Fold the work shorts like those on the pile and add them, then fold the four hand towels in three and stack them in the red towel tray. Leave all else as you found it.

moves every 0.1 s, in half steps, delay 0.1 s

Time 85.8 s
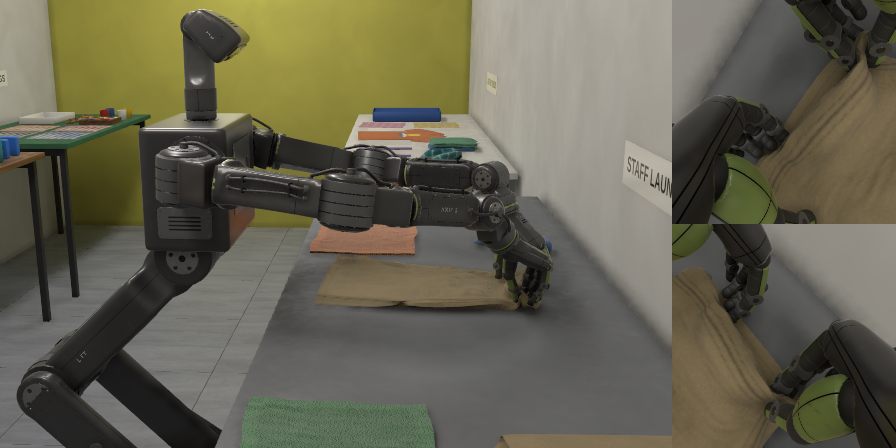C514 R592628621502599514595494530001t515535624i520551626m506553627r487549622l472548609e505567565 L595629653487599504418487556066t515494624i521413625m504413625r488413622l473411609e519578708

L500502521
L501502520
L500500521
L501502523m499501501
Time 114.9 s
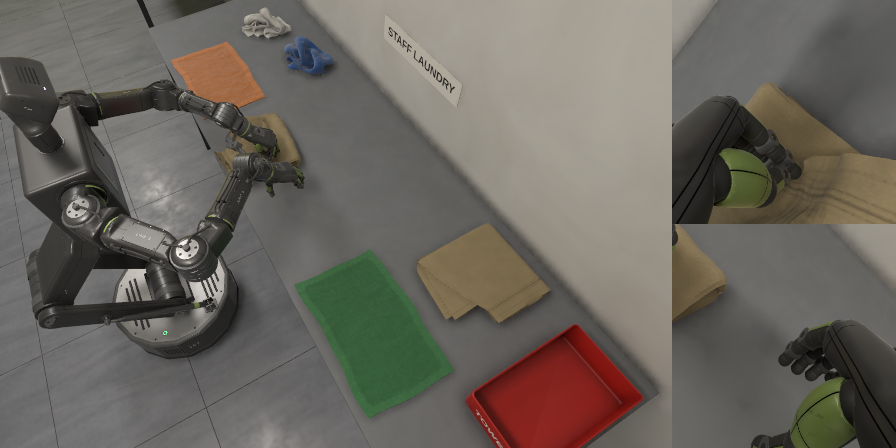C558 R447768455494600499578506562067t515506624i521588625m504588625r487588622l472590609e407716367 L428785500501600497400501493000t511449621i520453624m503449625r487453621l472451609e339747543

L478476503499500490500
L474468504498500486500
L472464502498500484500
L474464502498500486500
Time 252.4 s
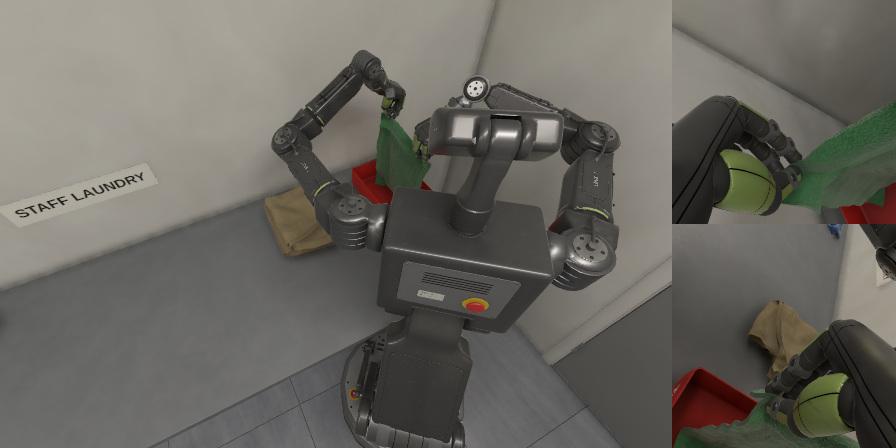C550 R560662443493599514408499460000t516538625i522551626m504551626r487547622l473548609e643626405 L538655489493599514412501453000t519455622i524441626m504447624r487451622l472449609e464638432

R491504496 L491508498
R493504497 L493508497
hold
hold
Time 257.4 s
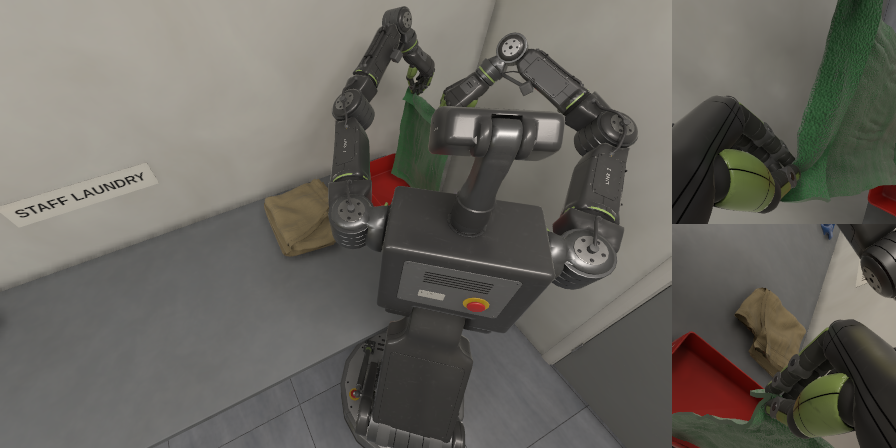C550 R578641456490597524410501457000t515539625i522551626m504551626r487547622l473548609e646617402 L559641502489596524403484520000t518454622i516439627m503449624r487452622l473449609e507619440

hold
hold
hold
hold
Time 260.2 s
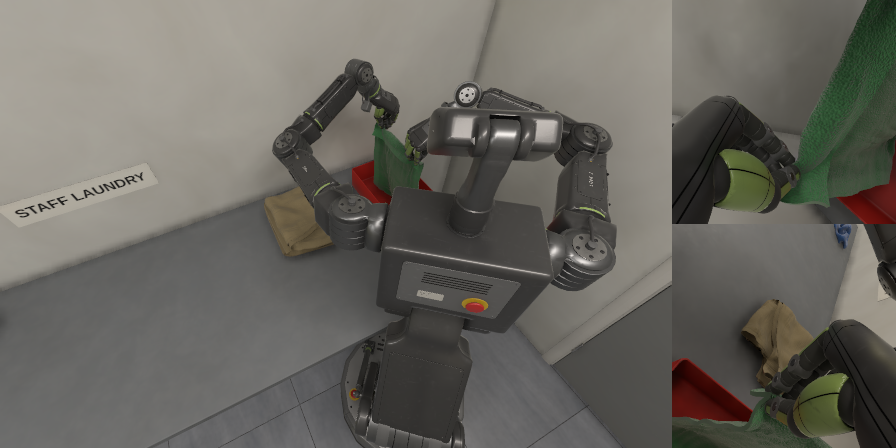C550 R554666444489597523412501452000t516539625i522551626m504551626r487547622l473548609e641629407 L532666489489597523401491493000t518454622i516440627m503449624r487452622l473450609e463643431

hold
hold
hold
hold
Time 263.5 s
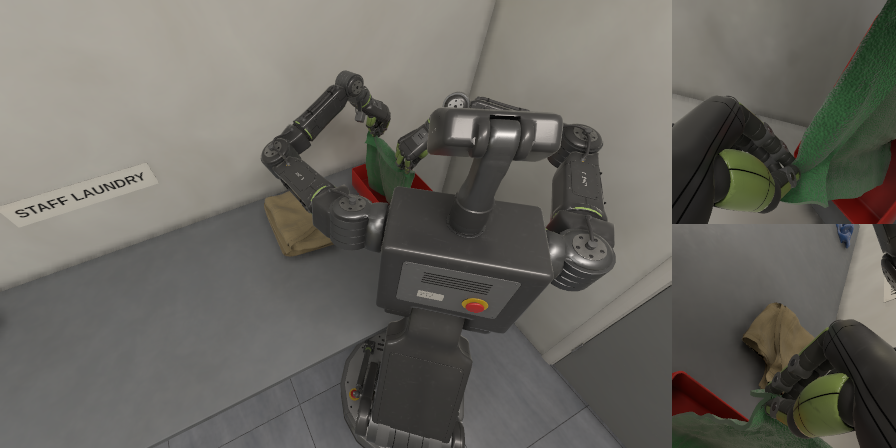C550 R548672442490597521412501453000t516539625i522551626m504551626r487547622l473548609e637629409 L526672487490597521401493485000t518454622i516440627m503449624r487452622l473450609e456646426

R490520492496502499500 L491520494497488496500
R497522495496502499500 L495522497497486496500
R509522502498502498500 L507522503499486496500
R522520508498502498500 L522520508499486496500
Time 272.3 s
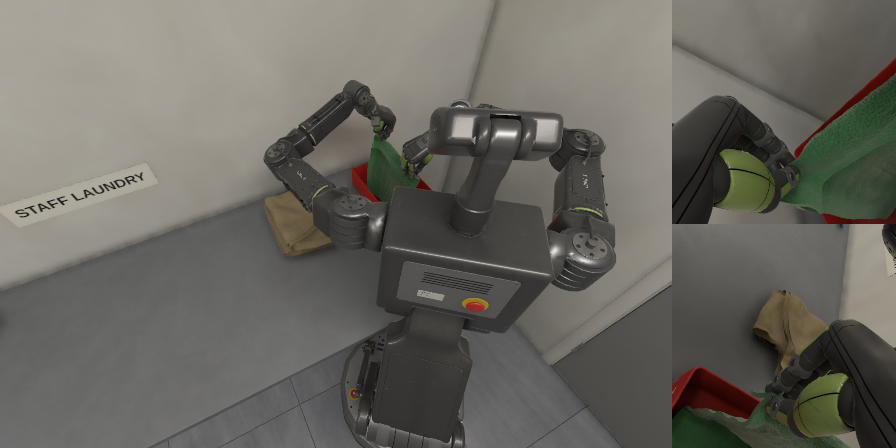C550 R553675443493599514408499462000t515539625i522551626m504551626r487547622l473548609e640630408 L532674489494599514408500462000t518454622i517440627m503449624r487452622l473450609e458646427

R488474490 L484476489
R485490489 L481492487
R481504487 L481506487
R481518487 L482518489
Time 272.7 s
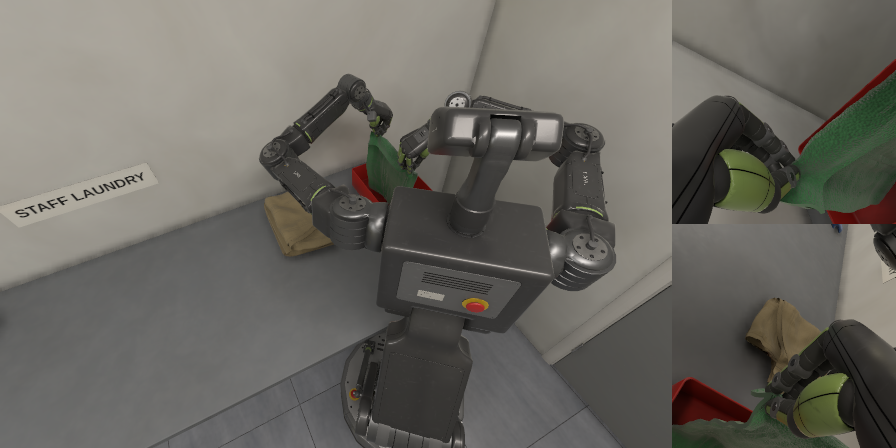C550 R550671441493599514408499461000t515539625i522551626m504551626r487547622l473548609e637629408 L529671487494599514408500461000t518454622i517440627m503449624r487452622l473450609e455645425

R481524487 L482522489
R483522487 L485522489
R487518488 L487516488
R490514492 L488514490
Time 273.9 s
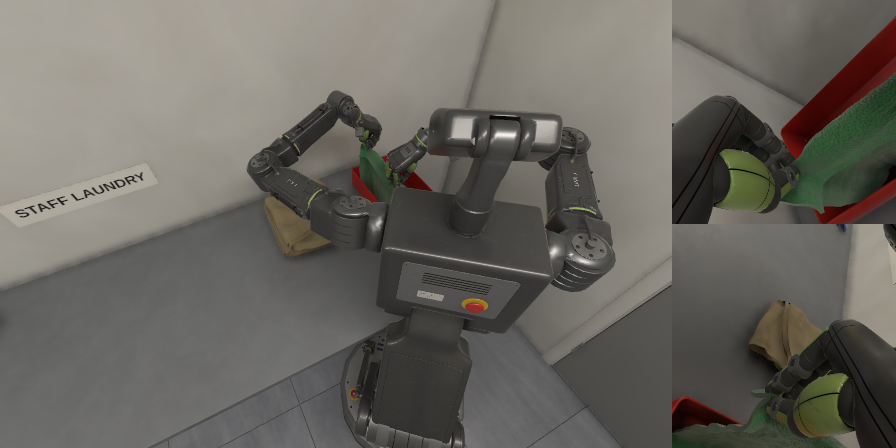C550 R542681438493599514408499461000t515539625i522551626m504551626r487547622l473548609e633632410 L521681483494599514408500462000t518454622i517440627m503449624r487452622l473450609e448648418

R501500496
hold
L502498498
hold
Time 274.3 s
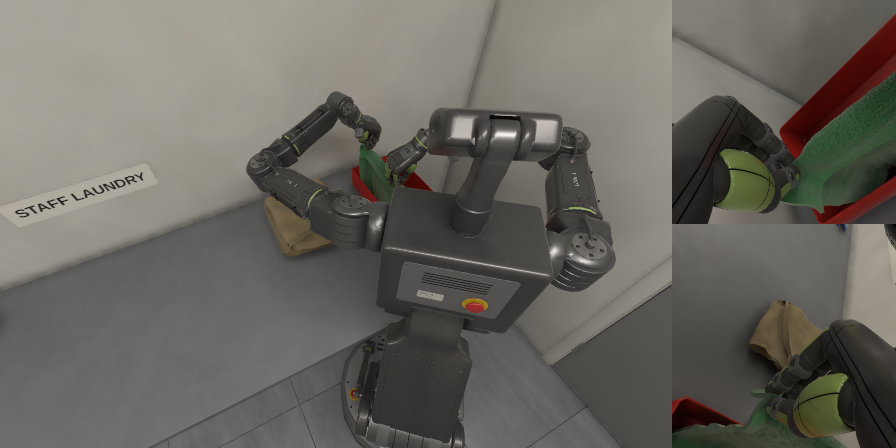C550 R542681438493599514408499461000t515539625i522551626m504551626r487547622l473548609e633632410 L521681483494599514408500462000t518454622i517440627m503449624r487452622l473450609e448648418

hold
hold
hold
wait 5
R508500500 L508500500
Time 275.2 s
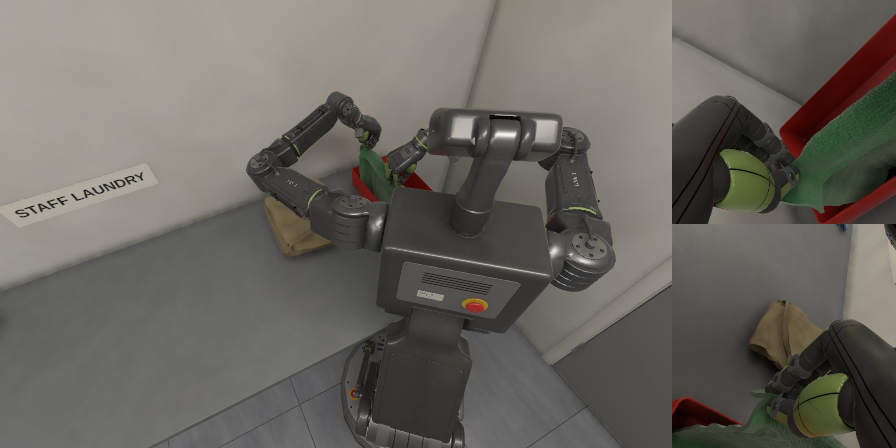C550 R542681438493599514408499461000t515539625i522551626m504551626r487547622l473548609e633632410 L521681483494599514408500461000t518454622i517440627m503449624r487452622l473450609e448648418

R515504503500504500500 L515504503500498502500
R520508506500508502500 L520508506
R522510508500508502500 L522508508
R526512509500508500500 L524512509
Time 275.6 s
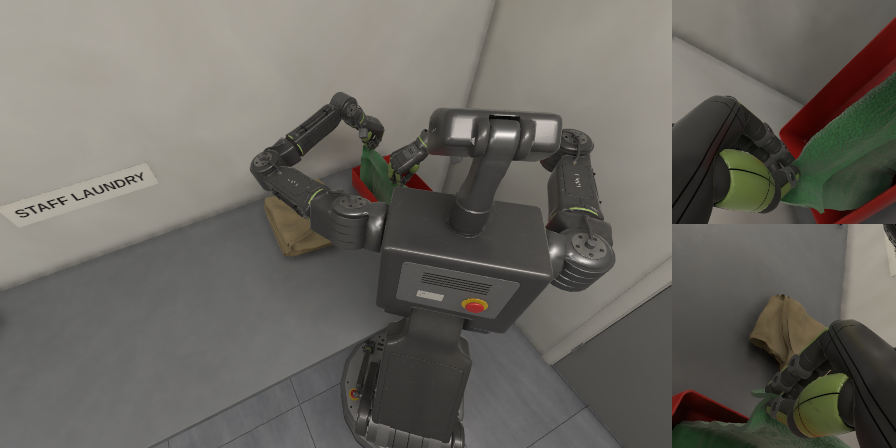C550 R545683440493599515406499465000t515539625i522551626m504551626r487547622l473548609e637634409 L524683485493599514408499461000t518454622i517440627m503449624r487452622l473450609e451649421

R529516511500510502500 L529518511
R531522512498512502500 L531522512
R533526514498514502500 L533524514
R533528514500514502500 L533528512
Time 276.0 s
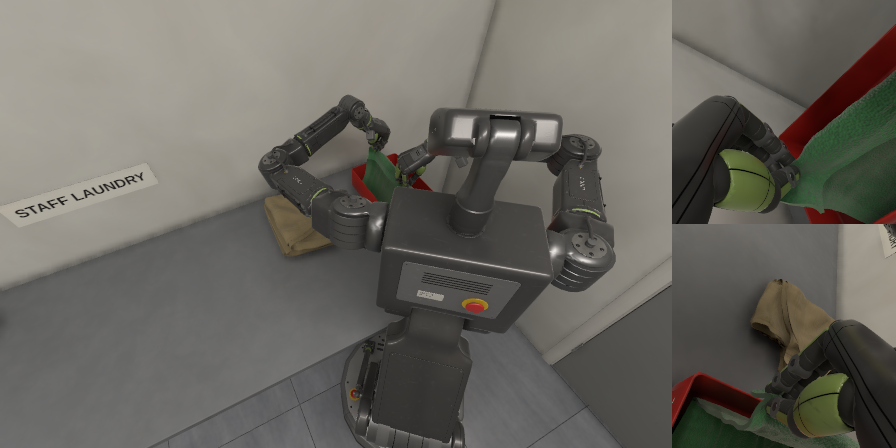C550 R552688443493599514404497474000t515539625i522551626m504551626r487547622l473548609e642637407 L531688488493599514408499461000t518454622i517440627m503449624r487452622l473450609e456652425

R533530512500514502500 L531530512
R529530511498514502500 L529530511
R526528509498512502500e513512493 L526528509502500500500
R520524508500510502500 L520524508
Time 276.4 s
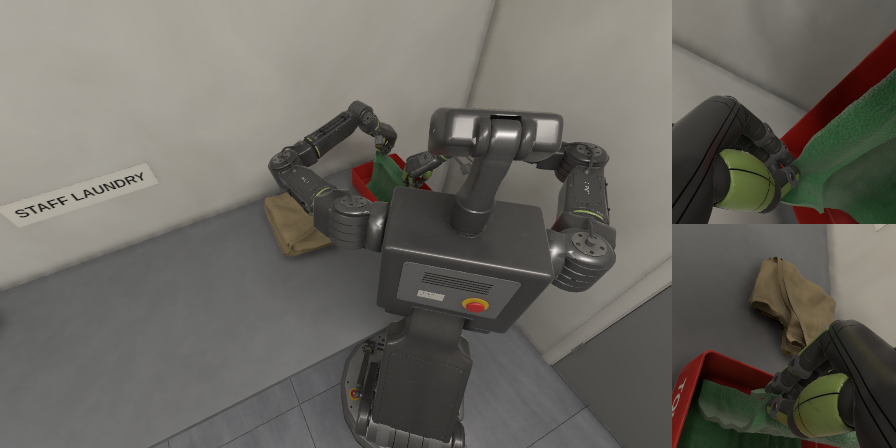C550 R558695446493599514401496483000t515539625i522551626m504551626r487547622l473548609e647640405 L537695491493599514408499461000t518454622i517440627m503449624r487452622l473450609e461655428

R517520505500508500500 L516520507
R515518501500506500500 L513518504
R511512502500504500500 L511512502
R506506501500504500500 L508506498
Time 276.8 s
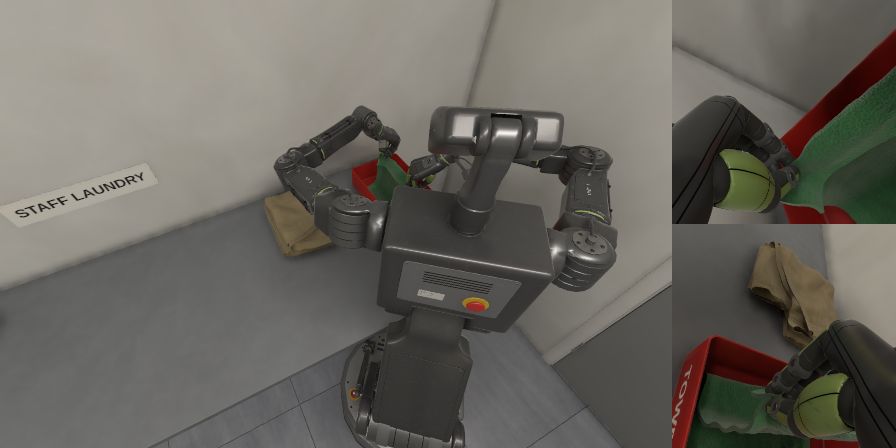C550 R561699447494599514401495488000t515539625i522551626m504551626r487547622l473548609e649642404 L540700492493599514408499461000t518454622i517440627m503449624r487452622l473450609e464657429

hold
L502496498
hold
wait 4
R506502499500498500500 L504502499
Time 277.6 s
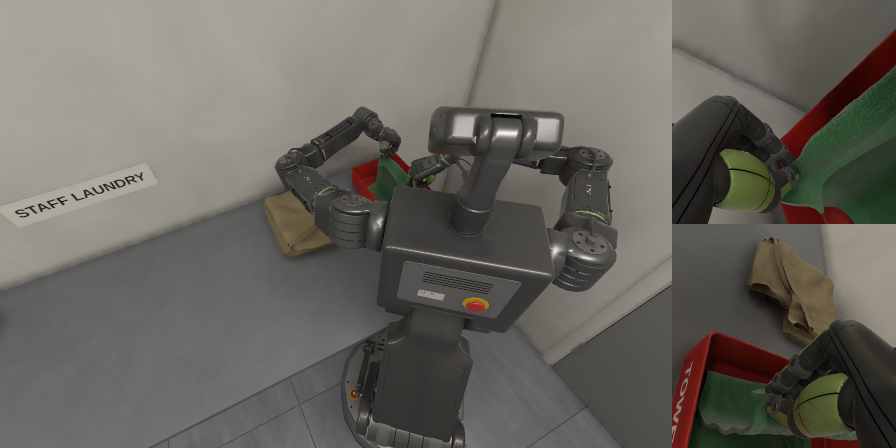C550 R561699447494599514401495489000t515539625i522551626m504551626r487547622l473548609e649642403 L540700493493599514408499461000t518454622i517440627m503449624r487452622l473450609e464657429

R510508500500496500500 L509506502
R511510502500496500500 L511508504498498498500
R511508502500496500500 L511508504
R511508502 L511508504
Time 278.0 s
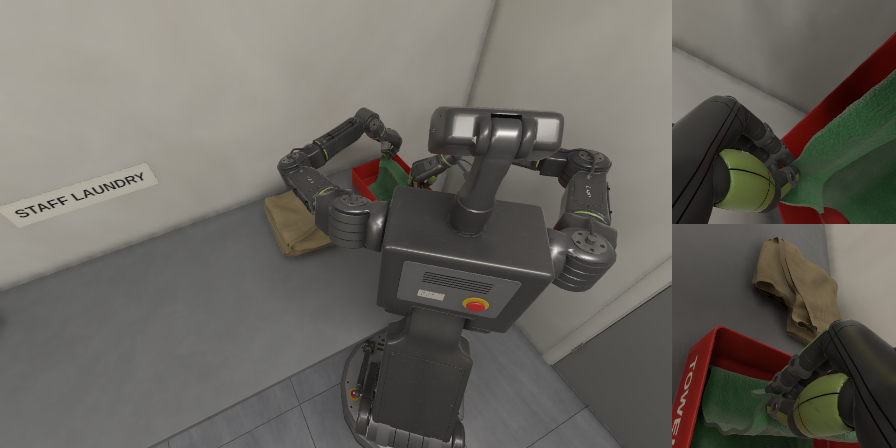C550 R563702448494599514401496486000t515539625i522551626m504551626r487547622l473548609e649644403 L542702494494599513408500460000t518454622i517440627m503449624r487452622l473450609e466658430

R513510504498496498500 L511510502
R513510504 L513510504500498500500
R513510504500496498500 L513510505498498498500
R515512503500494498500m501489495 L515512505
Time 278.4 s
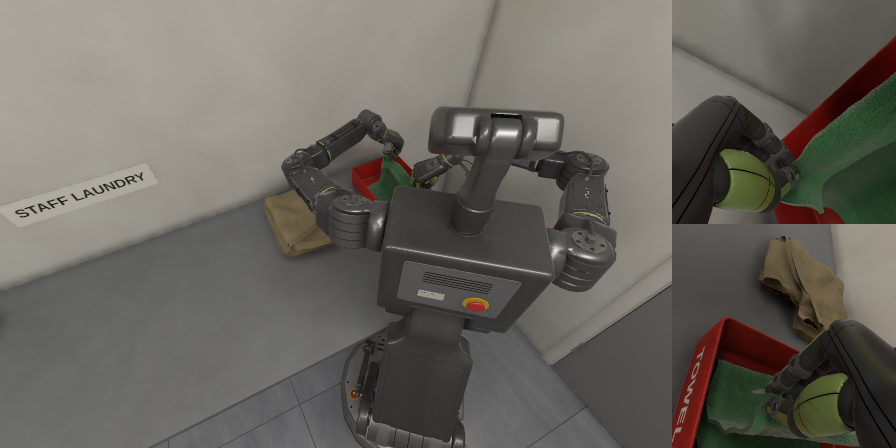C550 R566704450494599513401497483000t515539625i522551626m504551626r487547622l473548609e649646403 L544705495494599512409499459000t518454622i517440627m503449624r487452622l473450609e469660431

R515514503498494500500 L515512505
R515514505498494500500 L515512505500498500500
R517514505500494498500 L517512505500498498500
R517514505500494498500t504535483 L518514507498498498500
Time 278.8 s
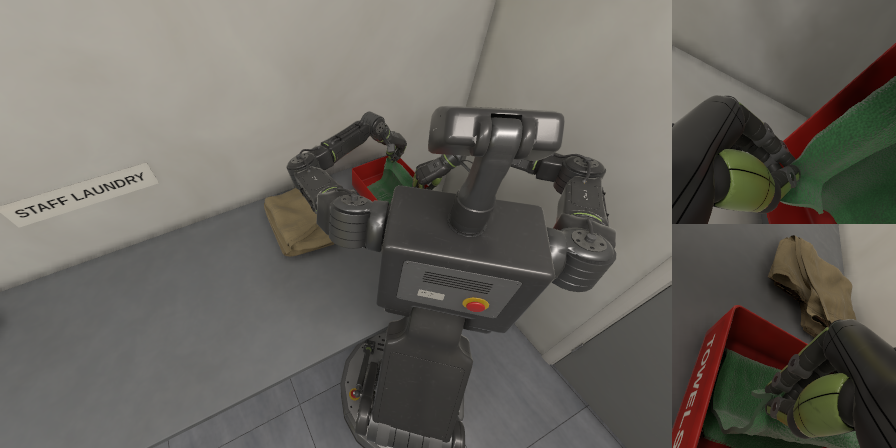C550 R568708451494599511402497479000t515539625i522551626m503550626r487547622l473548609e648649403 L547708496495599511409500459000t518454622i517440627m503449624r487452622l473450609e471661432

R518516507500494498500 L518514507
R520518508498494498500 L520516508
R520518508498494498500 L520518508500498498500
R524520509498494498500 L524518509498498498500
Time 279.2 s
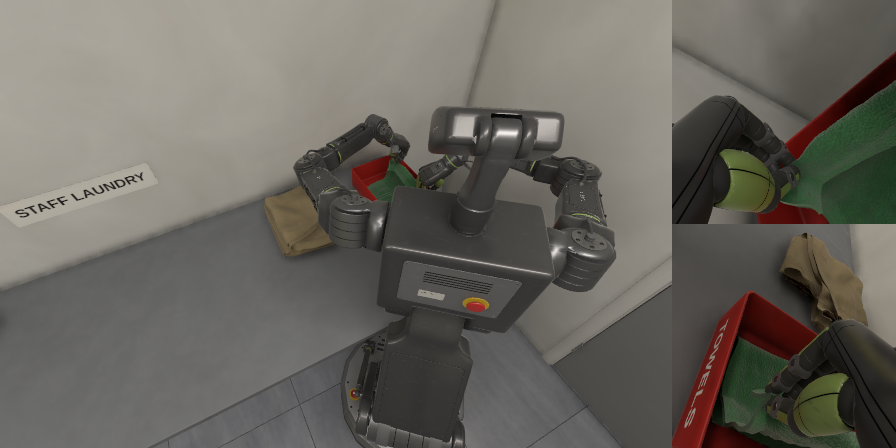C550 R573712453495599509403497474000t515539625i522552626m503550626r487547622l473548609e647652403 L552712499496599510409500458000t518454622i517440627m503449624r487452622l473450609e477663433

R526520509500492498500 L526518509498500498500
R529520511500492498500e489506506 L529520511
R529522511498494498500 L529522511498500498500e539504511
R524520509497494496500 L524520509
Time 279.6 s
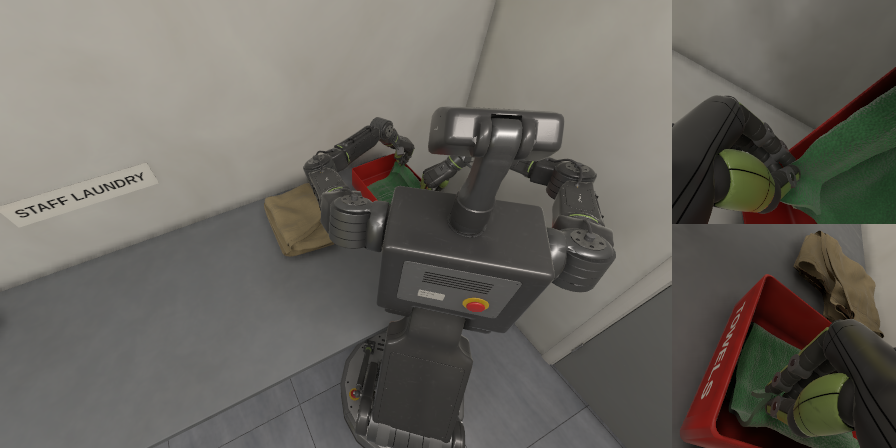C550 R578717456496600508405498469000t515539625i522552626m503550626r487547622l473548609e646654404 L557717501496600508409500458000t518454622i517440627m503449624r487452622l473450609e483665434

R516516507498494498500 L516514507
R502514500496492503500 L502514498496500503500
R488512490495490505500 L488514492493500507500
R477512488493492507500 L479516488492500510500
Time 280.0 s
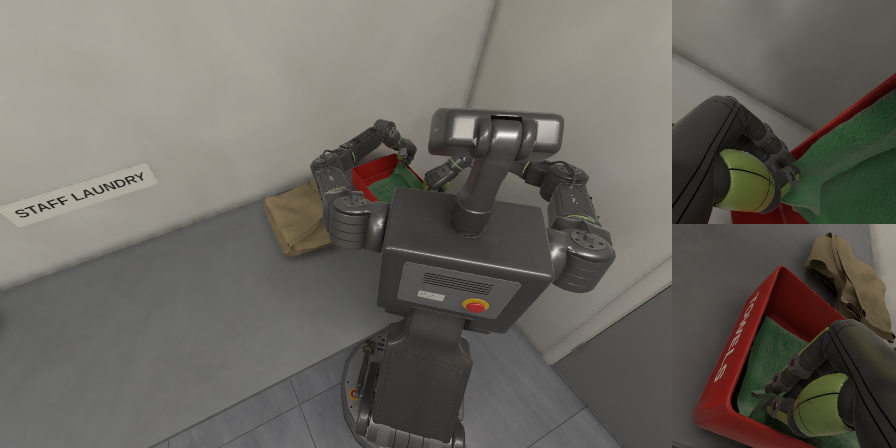C550 R579721456494600504407496463000t515539625i522552626m503550626r487547622l473548609e641657405 L558721502494600504409497458000t518454622i517440627m503449624r487452622l473450609e488665436

R474510485494494509500 L471510486492498510500
R472510483494496509500 L470508484494498509500
R474508485494498509500 L474508483494498509500
R479508486494498509500 L474508485494498509500
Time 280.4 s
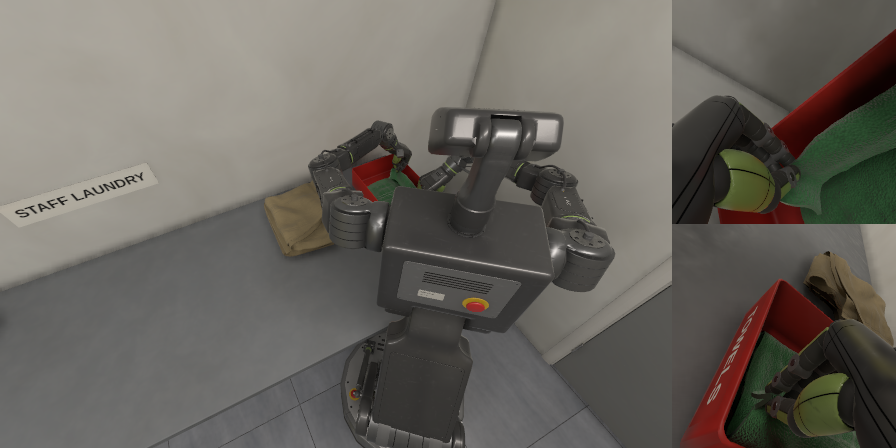C550 R573724454487599499409487461000t515539625i522552626m503550626r487547622l473548609e638661405 L552724499487599499410488457000t518454622i517440627m503449624r487452622l473450609e485665435

R481508487493498507500 L477508486494500509500
R481508487493498507500 L479508488494500509500
R479508488496500509500 L479506488493498507500
R481508487495500507500 L479506488495498507500
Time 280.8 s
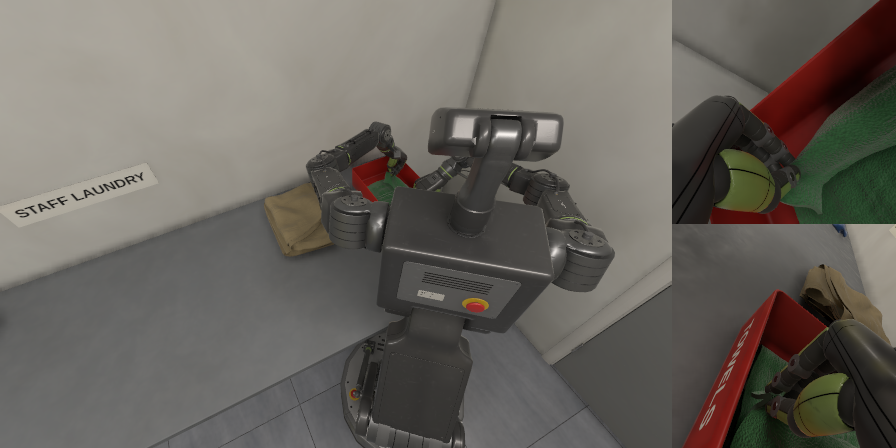C550 R568726451481598494410480460000t515539625i522552626m503550626r487547622l473548609e635665405 L547726496481598494412480457000t518454622i517440627m503449624r487452622l473450609e484665435

R484508489495498507500 L481508487495498507500
R485508489495498507500 L484508489495500507500
R485508489495500507500 L486506491495500507500
R486508491495500507500 L486506491496500509500
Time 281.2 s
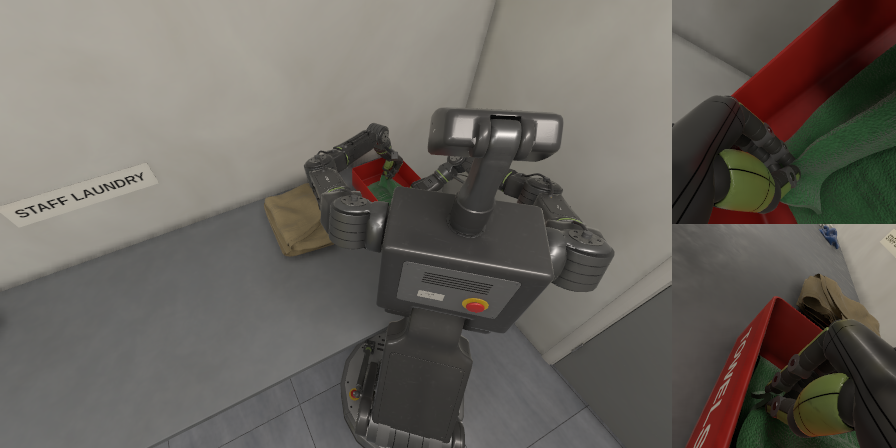C550 R564728449476597490412474461000t515539625i522552626m503550626r487547622l473548609e632668405 L542728494476597490413474458000t518454622i517440627m503449624r487452622l473450609e483665435

R488506492496500509500 L486506491496498509500
R488506490495500507500 L488506490495498507500
R488508490495500507500 L488506492495500507500
R490506492497500507500 L490506492495500507500
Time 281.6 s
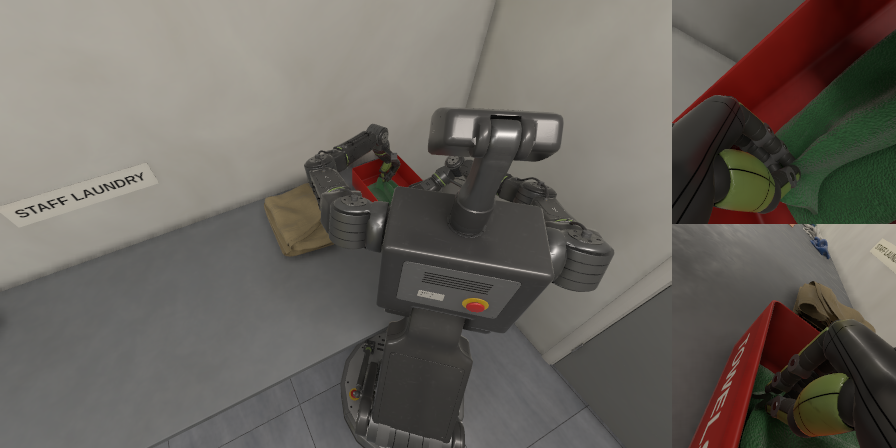C550 R561730448471595487413468462000t515539625i522552626m503550626r487547622l473548609e629670404 L539730493471595487415468458000t518454622i517440627m503449624r487452622l473450609e483665435

R490506492497500507500 L492506491497500505500
R490506492497500505500 L490506492497500505500
R490506492497498505500 L488506492497500507500
hold
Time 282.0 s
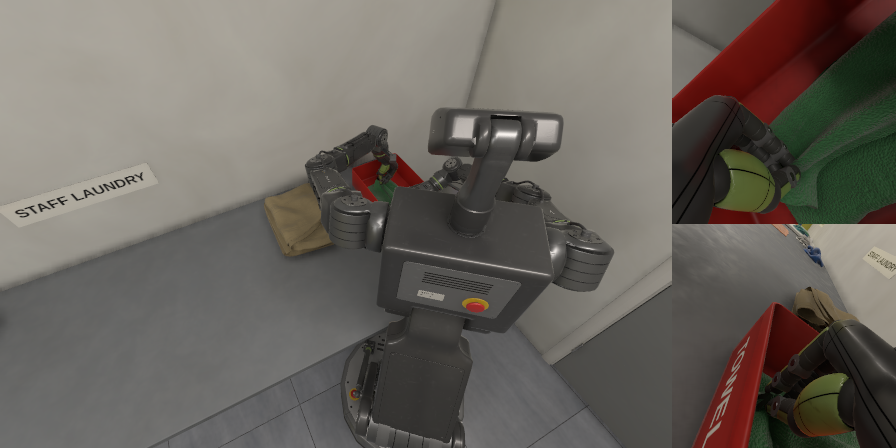C550 R558732447467593484415463462000t515539625i522552626m503550626r487547622l473548609e626673404 L536732491467593484416463459000t518454622i517440627m503449624r487452622l473450609e484665435

hold
hold
R501498496 L502498498
R501500496498502502500 L500502498500500502500
R499504494 L499506496498500502500
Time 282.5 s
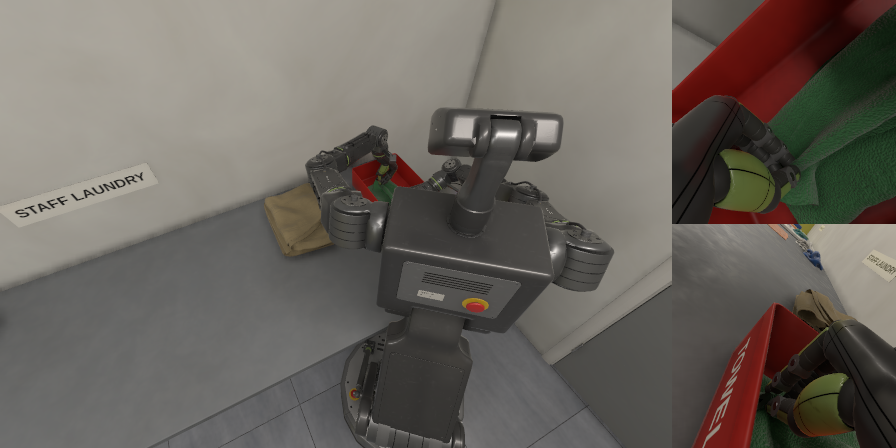C550 R558732446466592484415462462000t515539625i522552626m503550626r487547622l473548609e625674404 L536732492466593484417462459000t518454622i517440627m503449624r487452622l473450609e484665435

R499506494497500505500 L499506494497500505500
R497506495497500505500 L499506494497500505500
R496506493497500505500 L497506496499500504500
R496506493499500504500 L495508495499500504500
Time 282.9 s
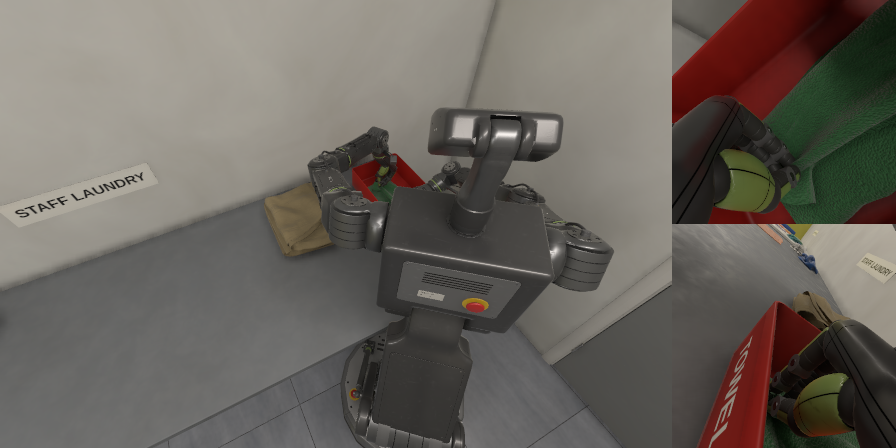C550 R557734446463591482417458464000t515539625i522552626m503550626r487547622l473548609e623675403 L535734491463591482418459460000t518454622i517440627m503449624r487452622l473450609e486665435

R495506493499502504500 L495506493499500504500
R495506493499500504500 L493504493499500504500
R493504493498500502500 L493504493499500504500
R493504493498500502500 L491504494
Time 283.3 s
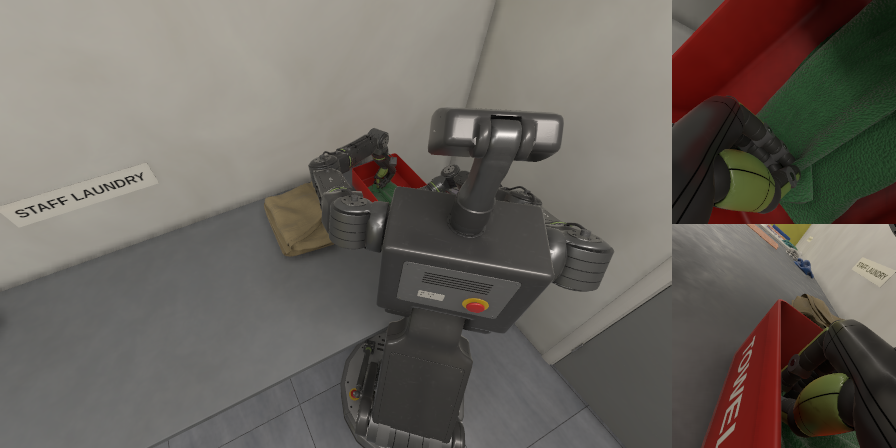C550 R556736445460590481418456464000t515539625i522552626m503550626r487547622l473548609e621677403 L534736490460590481419456461000t518454622i517440627m503449624r487452622l473450609e486666435

R492502491498500502500 L491504494498500502500
L493502495
R497500495 L497500496500500502500
R504498497 L502498498
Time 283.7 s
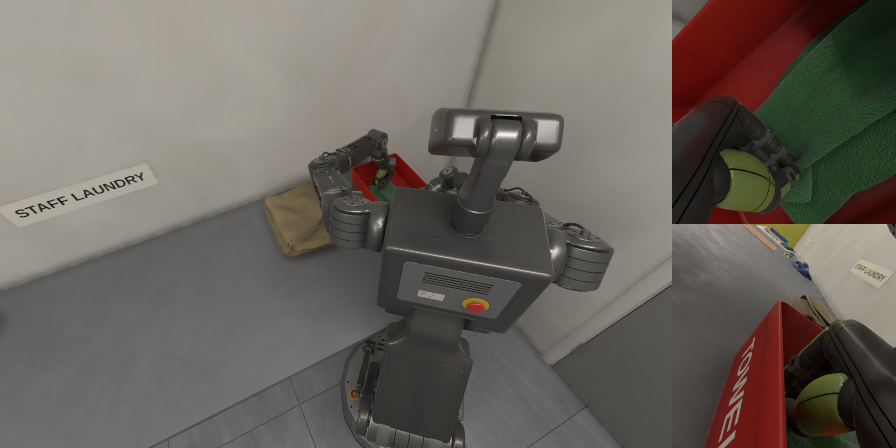C550 R554736444459589480418455465000t515539625i522552626m503550626r487547622l473548609e620678403 L533736490460589480420455461000t518454622i517440627m503449624r487452622l473450609e485666435

L502498498500500500500
hold
hold
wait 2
R504492497503500495500 L502494500504500497500
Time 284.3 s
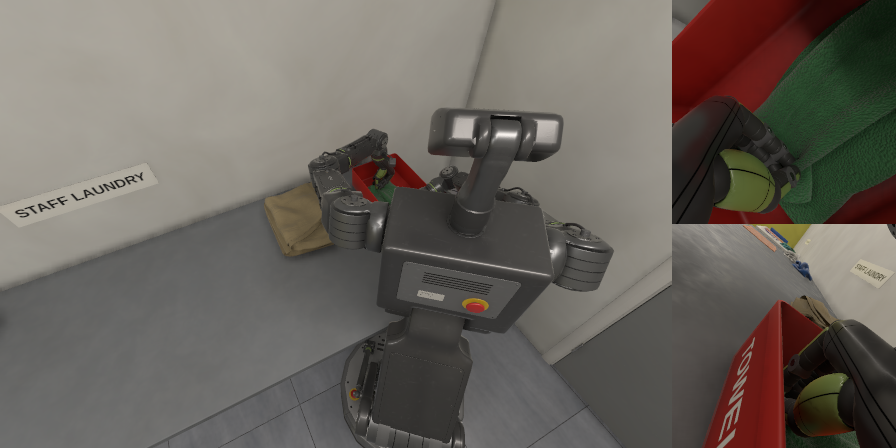C550 R555736444459589480418455465000t515539625i522552626m503550626r487547622l473548609e620677403 L533736490460589480419455461000t518454622i517440627m503449624r487452622l473450609e486666435

R506486499504500491500 L504486499505500493500
R508482500504500491500 L506480501506500491500
R508478500506500491500 L508478500506500489500
R508474500506500489500 L508476500506500489500
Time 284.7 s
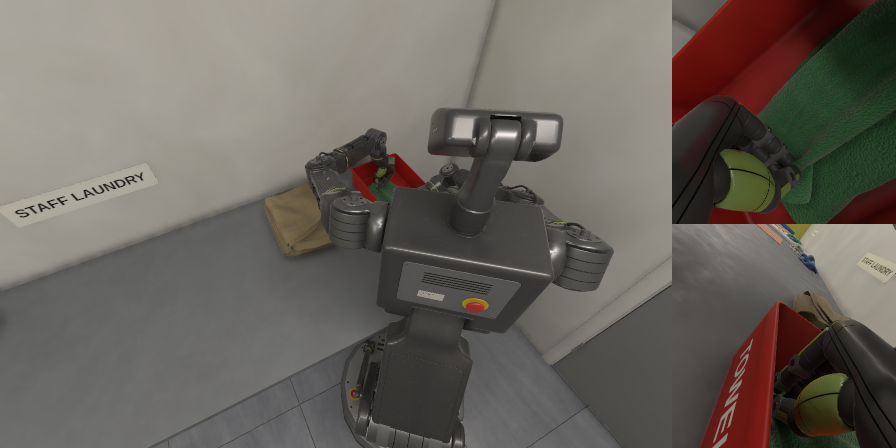C550 R556734445465592483416461463000t515539625i522552626m503550626r487547622l473548609e625675403 L534734490465592483417461460000t518454622i517440627m503449624r487452622l473450609e482666434

R508470498507500486500 L510472500507500486500
R510466500509500484500 L508464500509500484500
R510460500509500484500 L508458500509500484500
R513448502509500486500 L511448502509500486500
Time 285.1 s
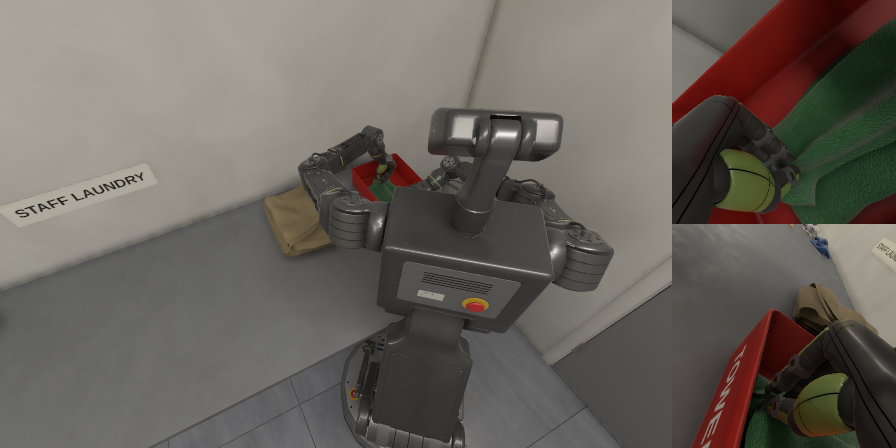C550 R558728446475596489412473461000t515539625i522552626m503550626r487547622l473548609e631669405 L536728491475596489414473458000t518454622i517440627m503449624r487452622l473450609e476665432

R515440501512500487500e528454509 L515440501512502487500
R517426503514500487500e531442510 L517426503514502487500
R516416501514500487500e528438509 L516416501514502489500
R516406501514500487500e525436505 L515404501516500487500
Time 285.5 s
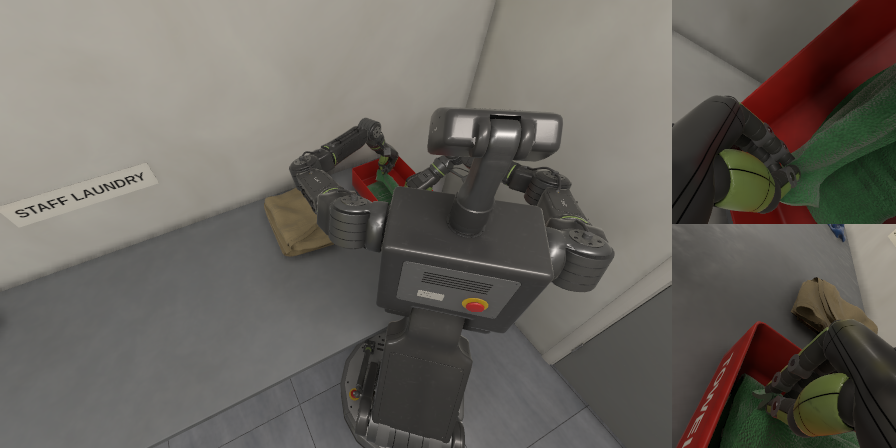C550 R561714448485599498410486460000t515539625i522552626m503550626r487547622l473548609e638657406 L539714493485599498411485457000t518454622i517440627m503449624r487452622l473450609e471661432

R514400499516502487500e523430504 L513398502516500487500
R508396498514502489500e513428505 L510396500514502489500l500501500
R504392497509502492500e507432503 L507394496511502492500
R501392494505502497500e502440502 L505392497505502497500e501480504
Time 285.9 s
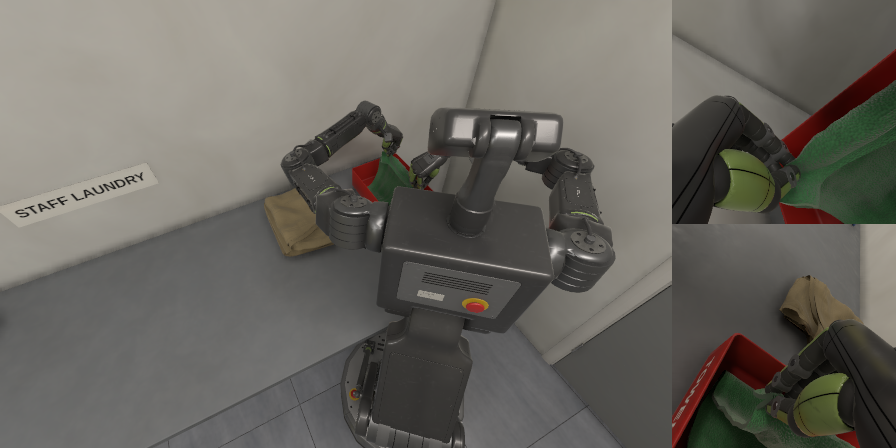C550 R564692449494599509408498460000t515539625i522552626m503550626r487547622l473548609e642641407 L542692494494599509410498457000t518454622i517440627m503449624r487452622l473450609e467654431

R499390494e500442500 L504388499502504500500e513452516
R499394494500502500500 L505392497500504502500e515442515
R499392496502504502500 L504390497502502502500e517444513
R498398492 L503400495502502502500e521450514
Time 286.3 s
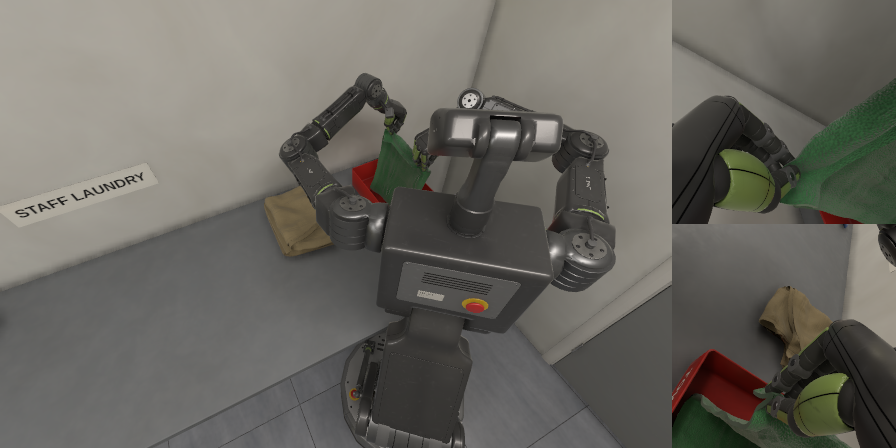C550 R564671449495599511408500461000t515539625i522552626m503550626r487547622l473548609e642631407 L543671494495599511409500458000t518454622i517440627m503449624r487452622l473450609e469646434

R499400494502502500500 L504398497502504500500
R499408494500504500500 L503406495502504502500
R499414494500504502500e485454497 L505412497502504502500
R503426493502506502500 L509424496500506502500
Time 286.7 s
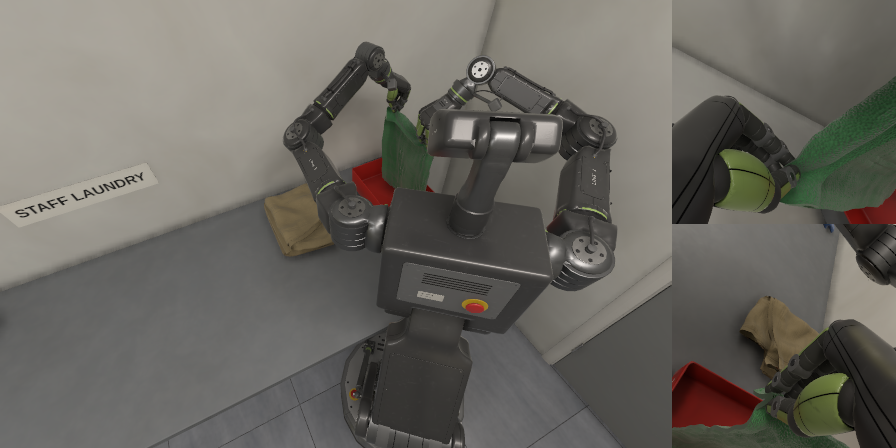C550 R563650448495599512407500464000t515539625i522552626m503550626r487547622l473548609e640621406 L543650494494599513408500461000t518454622i517440627m503449624r487452622l473450609e473636436

R506430489502508500500 L515432493500512500500
R509440484500508500500 L518442488500514500500
R511444482500508500500 L522444485502512502500
R511454482500508500500 L524452485502510502500
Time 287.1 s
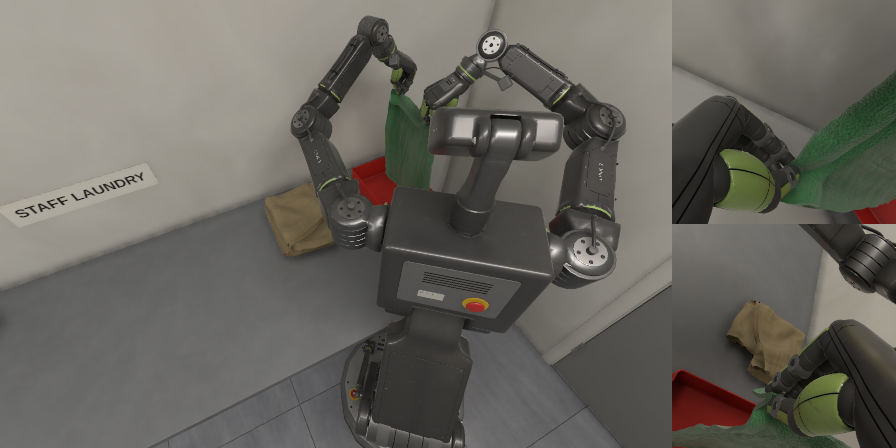C550 R564633446495599513405499469000t515539625i522552626m503550626r487547622l473548609e639611403 L546634493495599513405500469000t518454622i517440627m503449624r487452622l473450609e481625438

R510460480500506500500 L524458485500510500500
R511464482500506500500e505478487 L522464487500510500500
R509468484e505478487 L520468488500508502500
R507472484500504500500 L518472488500506502500
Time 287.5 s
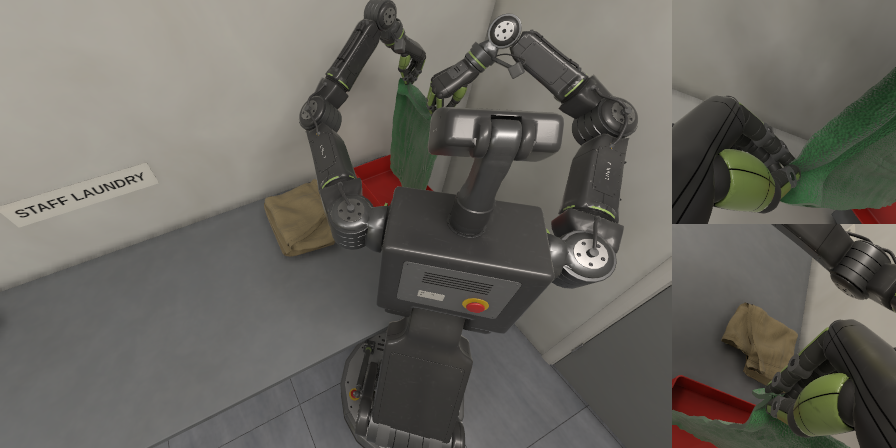C550 R566625443496599513403500474000t515539625i522552626m503550626r487547622l473548609e641607400 L551626491496599514403499476000t518454622i517440627m503449624r487452622l473450609e487620438

R507476486500504500500 L514474489500506500500
R506486491 L509484492
hold
hold
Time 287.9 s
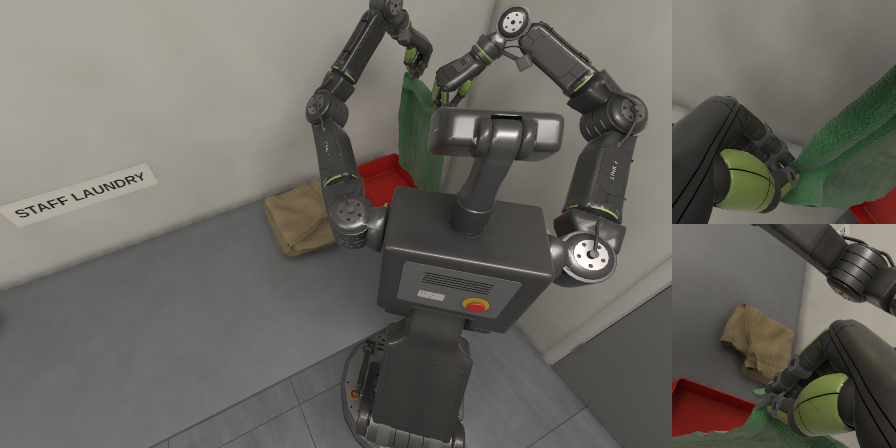C550 R567621441496599513403500476000t515539625i522552626m503550626r487547622l473548609e641605399 L553621490496599514402499479000t518454622i516440627m503449624r487452622l473450609e490618438

hold
hold
hold
hold
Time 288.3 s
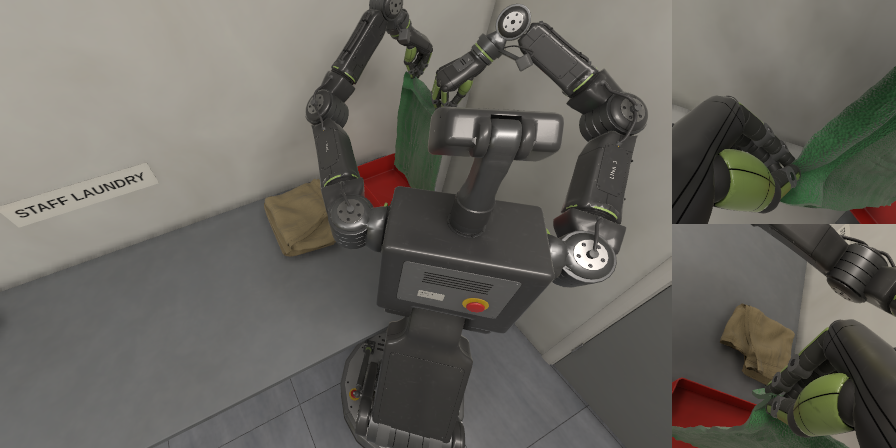C550 R567621441496599513403500476000t515539625i522552626m503550626r487547622l473548609e641605399 L553621490496599514402499479000t518454622i516440627m503449624r487452622l473450609e490618438

B497502502
B489505505
B480509510
B471512515
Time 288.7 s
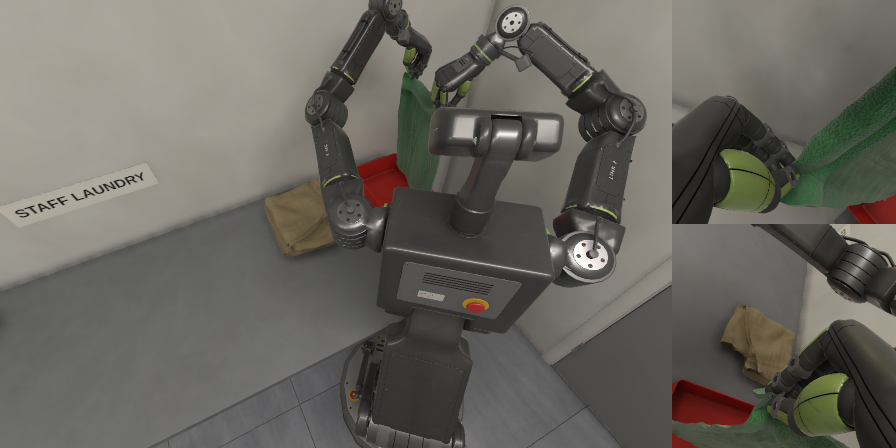C550 R566622441496599513403499475000t515539625i522552626m503550626r487547622l473548609e640605398 L552622489495599513402498479000t518454622i516440627m503449624r487452622l473450609e488618436

B463516519
B456519522
B450521525
B445523528
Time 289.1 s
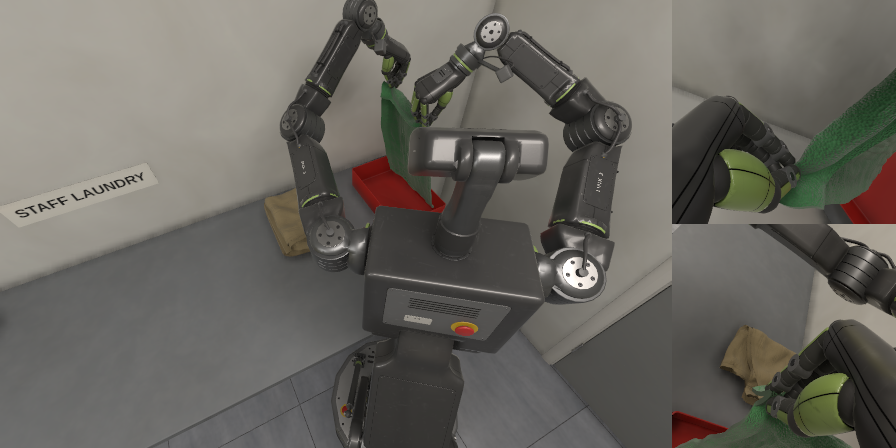C550 R547621424495599513405500469000t515539625i522552626m503550626r487547622l473548609e622605386 L529621471495599514404499473000t518454622i517440627m503449624r487452622l473450609e466618413

B441525530
B439526531
B438526532
B438526532
